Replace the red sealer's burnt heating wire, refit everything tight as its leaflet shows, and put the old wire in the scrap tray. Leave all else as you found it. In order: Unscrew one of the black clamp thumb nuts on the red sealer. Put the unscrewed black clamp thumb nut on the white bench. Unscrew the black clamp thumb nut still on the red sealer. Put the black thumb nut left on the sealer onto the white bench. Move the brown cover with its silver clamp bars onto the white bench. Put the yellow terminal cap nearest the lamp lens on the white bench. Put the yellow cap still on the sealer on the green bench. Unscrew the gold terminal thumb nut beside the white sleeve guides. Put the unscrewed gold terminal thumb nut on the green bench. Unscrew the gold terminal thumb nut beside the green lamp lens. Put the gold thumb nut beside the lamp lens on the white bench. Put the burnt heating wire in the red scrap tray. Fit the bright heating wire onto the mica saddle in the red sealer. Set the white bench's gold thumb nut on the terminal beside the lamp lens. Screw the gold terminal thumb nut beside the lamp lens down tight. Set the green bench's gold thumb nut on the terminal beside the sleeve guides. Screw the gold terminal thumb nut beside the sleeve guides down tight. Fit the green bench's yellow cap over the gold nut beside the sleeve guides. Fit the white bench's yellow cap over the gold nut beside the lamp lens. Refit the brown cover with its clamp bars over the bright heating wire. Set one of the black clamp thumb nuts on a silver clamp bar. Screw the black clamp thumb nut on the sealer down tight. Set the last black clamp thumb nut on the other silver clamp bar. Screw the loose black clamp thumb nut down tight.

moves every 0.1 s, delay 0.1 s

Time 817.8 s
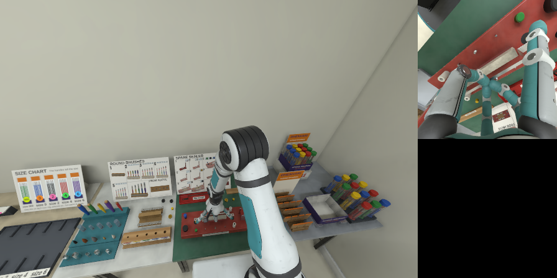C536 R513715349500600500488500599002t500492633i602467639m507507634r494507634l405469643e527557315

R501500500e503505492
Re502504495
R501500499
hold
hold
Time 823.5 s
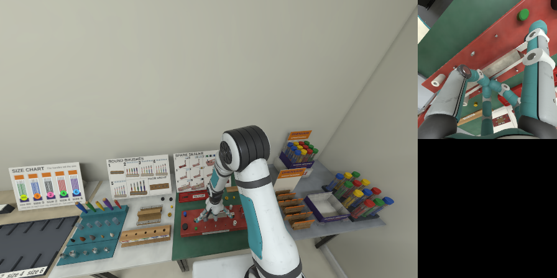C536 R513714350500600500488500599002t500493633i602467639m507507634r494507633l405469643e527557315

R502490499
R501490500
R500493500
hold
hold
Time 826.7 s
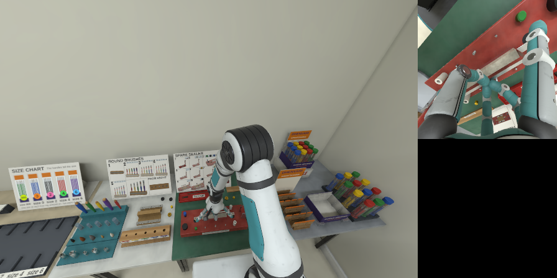C536 R513712350500600499488501599001t500493633i602467639m507507634r494507633l405469643e528555313

R501504499
R501504499
R501503499
R501502499
hold
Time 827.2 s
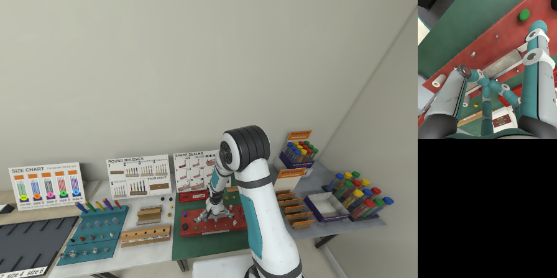C536 R513715349500600499488500599001t500493633i602467639m507507634r494507633l405469643e527557315

hold
hold
R501502499
R501505499
R501507499
R501507499
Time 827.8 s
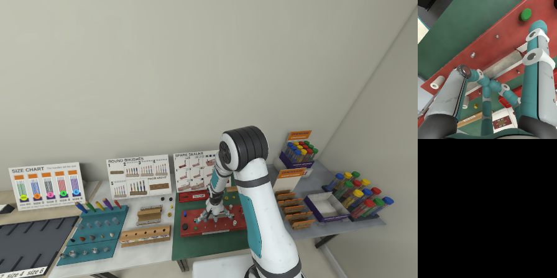C536 R513716349500600499488501599001t500493633i602467639m507507634r494507633l405469643e527558316

R501506499
R501505499
R501503499
hold
hold
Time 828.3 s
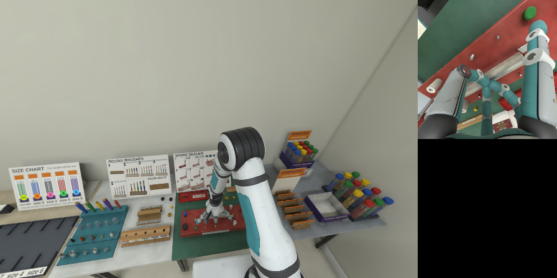C536 R513719349500600500488500599001t500492633i602467639m506507633r494507633l405469643e526560319

Rt500503497i501500499m497498497r503497497l498499499
Rt500497498i505499496m500502498r500502498l491497494
R501501499t500491499i507498494m503507499r496507499l486495489
Rt500489500i509497493m505508500r495509500l487496490
Rt500490501i508498493m504508501r496507501l490497491
Rt500494501m503505501l494498495
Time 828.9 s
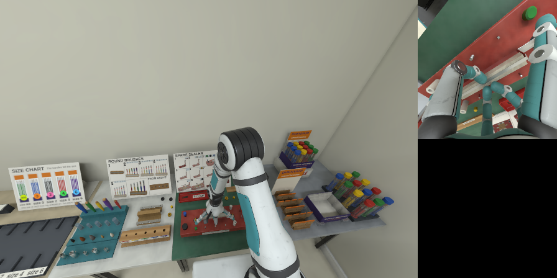C536 R513720349500600499488500599016t500483632i609464632m509512632r490513632l391465633e526560319

hold
Rt500501500m502502501r499502501
R501494500m501502501
R501485500m500500501r499502501
R498475499500494500500m499499500r500500501
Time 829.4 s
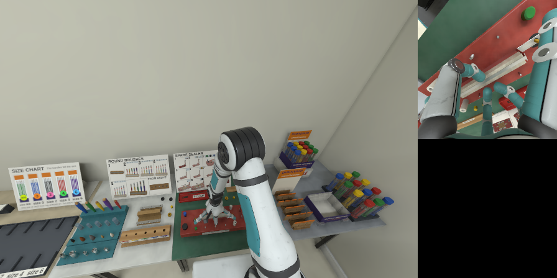C536 R513718349500600500488500599023t500481632i613464629m512517633r489516633l387463629e526560318

R492466500500483500500r500499500
R482468501500473500500
R471478503500468500500
R466490504500469501500
R469496504500473501500
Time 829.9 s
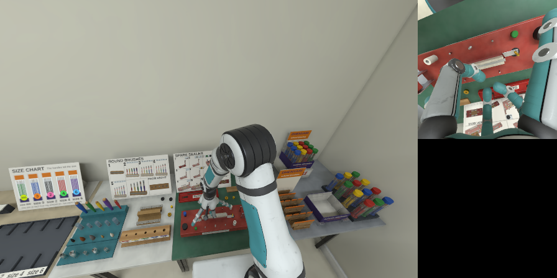C536 R503704351500600500449500586022t500481632i613464629m511516633r489515633l387463629e526552308

R480499502500482500500
R492499500500492500500
R499499499
hold
hold
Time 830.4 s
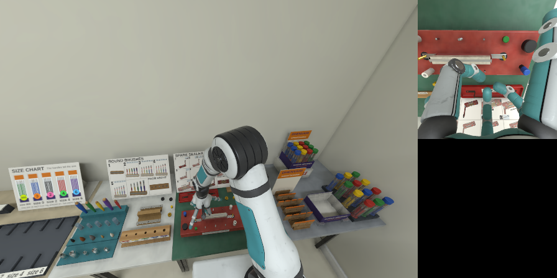C536 R496704351500600500432500573022t500481632i613464629m511516633r489515633l387463629e522553307

Rt500497502i498500501m502502502r499502502l502500501
Rt500482513i492502507m510514512r490514512l508502507
Rt500460517i483505512m526535517r475535517l517505512
Rt500443512i477507515m534547512r466547512l522508515
Rt500452502i480506512m530542502r469542502l520507511
Rt500469496i488504506m519526496r481526496
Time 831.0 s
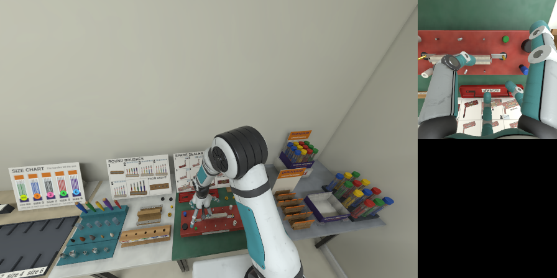C536 R496704351500600500432500573100t500441650i598468640m534547651r466546650l402468641e522553307

hold
hold
Rr499502499
R499499500t500508500i496501500m498498500r502498500l504501500
R496499500t500512500i493502500m496495500r504495500l507502500
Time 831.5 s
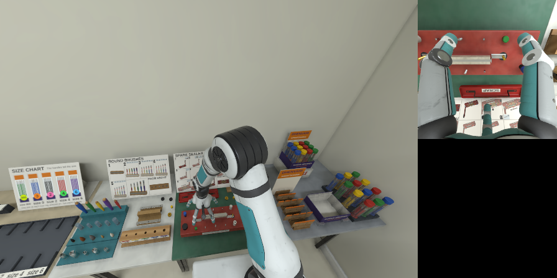C536 R496704351500600500432500573158t500410646i586472646m553572647r448572647l414472646e522553307

R492500500t500512500i491503500m494492500r506492500l509503500
R490500500t500508500i491503500m494492500r506492500l510503500
R487500501t500506500i490503500m494492500r506492500l510503500
R484500502t500504500i490503500m494492500r506492500l510503500
R482501502t500504500i490504500m494491500r506491500l510503500
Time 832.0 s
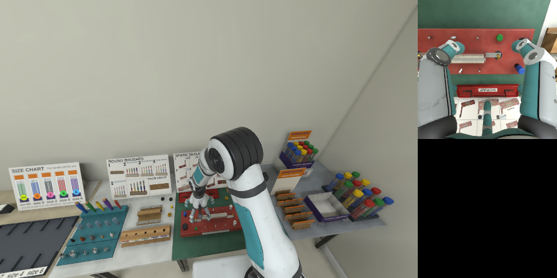C536 R491704352500600500432500573135t500426647i572476647m545562647r456561647l428476647e519554308

R481501501t500505500i490504500m494491500r506491500l511504500
R480500501t500506500i489504500m494491500r506491500l511504500
R480500502t500507500i489503500m494491500r507491500l511504500
R480500502t500508500i489503500m493491500r507491500l511503500
R480500502t500508500i489503500m493491500r507491500l511503500
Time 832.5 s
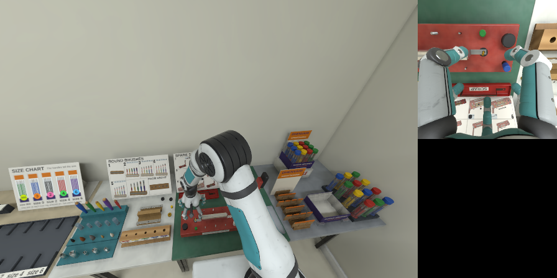C536 R480705353500600500432500573107t500435647i556482647m535548647r465548647l444482647e514557308

R480501502t500508500i489504500m493491500r507491500l511504500
R480501502t500508500i489504500m493491500r507491500l511504500
R480500502t500509500i489504500m493491500r507490500l511504500
R480500502t500510500i489504500m493490500r507490500l511504500
R480500502t500511500i489504500m493490500r507490500l511504500
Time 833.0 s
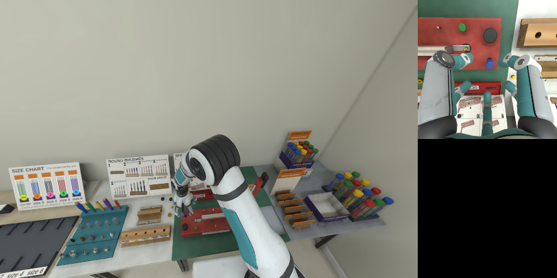C536 R468706355500600500432500573076t500448647i540487647m525535647r475534647l460487647e508561309

R480501501t500511500i488504500m493490500r507490500l511504500
R480500502t500511500i488503500m493490500r507490500l511503500
R480500502t500511500i494501500m496494500r504495500l506501500
R480501502t500511499i495501499m496495499r503496499l505501499
R480501502t500511499m498497499
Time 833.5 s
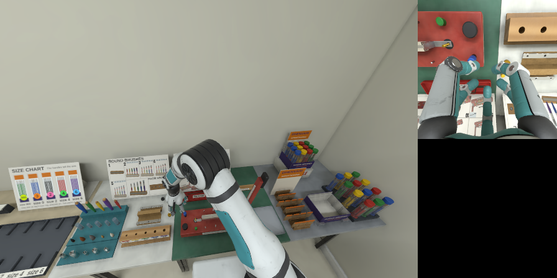C536 R457707356500600500432500573042t500465647i524492647m515521647r485521647l475492647e503565309

R480500502t500501499i496502498m497496498r503496498l504502498
R480500502t500503498i490504496m494492496r506492496l510503496
R481502501t500502500i500500501m500500501r500500501l500500501
R482505501t500502501m502502501r498502501
R486509501t500502502l496499502
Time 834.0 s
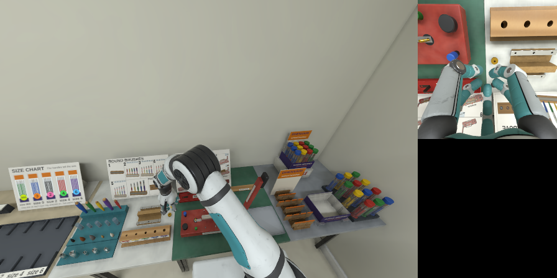C536 R446708357500600500432500573026t500474645i517494645m511515645r489515645l482494644e497571310

R490513501t500499501i500500499m500500499r500500499l501500500
R495514500t500505498i492503496m495493496r505493496l508503496
R499513500t500502500i501500500m500501501r500501501l499500500
R501511499l497499501
R501510499m503504502
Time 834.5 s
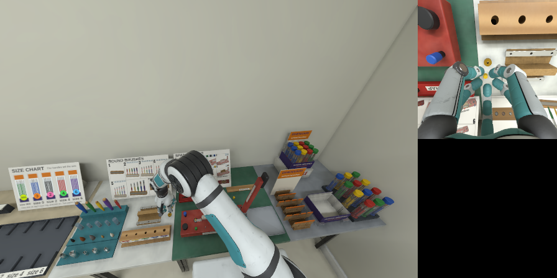C536 R441715358500600500432500573023t500478646i517494645m511514644r489515644l483495645e493577312

R500508499
R501506499
R501504499
hold
hold
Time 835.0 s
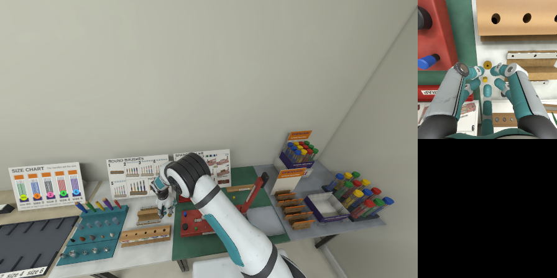C536 R441719358500600500432500573029t500477647i522493646m513518647r487518647l479493646e492580313

hold
hold
R501510500
R501523500
R501532500
R500533500
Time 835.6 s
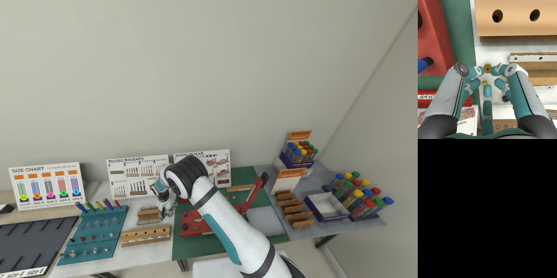C536 R441726358500600499432500573030t500477647i522493646m513518647r487518647l479493646e490584314

R501527499
R501517499
R501507500
hold
hold
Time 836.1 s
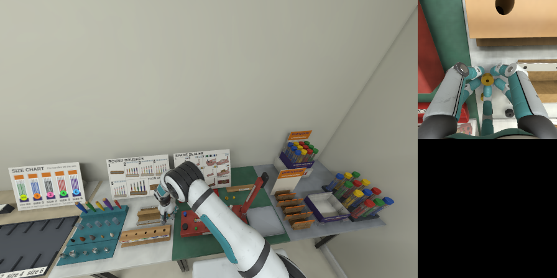C536 R441737358500600500432500573029t500477647i522493646m513518647r487518647l479493646e487593317

Rt500502500i499500500m499499500r501498500l501500500
Rt500505500i496501500m497496500r503496500l504501500
Rt500505500
Rt500505500i496501500m497496500r503496500l505502500
R501499499t500501500i495502500m500499500r503495500l505502500
R501495499t500502499i499501499m499498499r501498499l501501499
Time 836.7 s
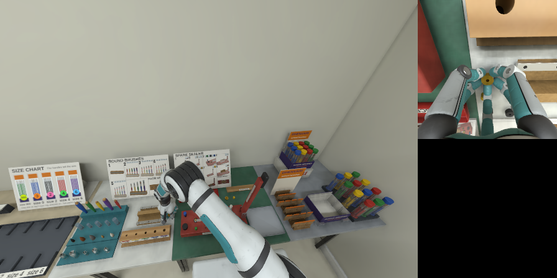C536 R440736358500600500432500573021t500481647i519494647m511516647r490515647l482494647e487593317

R501490499t500507496i492503495m494492495r505493495l508503495
R500482499t500512494i486504491m490487491r509488491l514505491
R501477499t500514493i482505490m488484489r511485489l517505490
R501477499t500513493i483505490
R501482499
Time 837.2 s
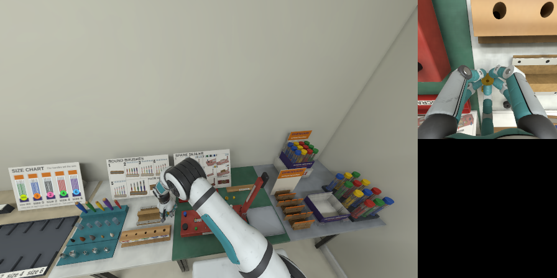C536 R441729358500600500432500573018t500483646i517495646m511514646r491513646l484494646e489588316

R501490499i484504491m489486490l516506490
hold
hold
R502485499500486500500
R505471498500471500500
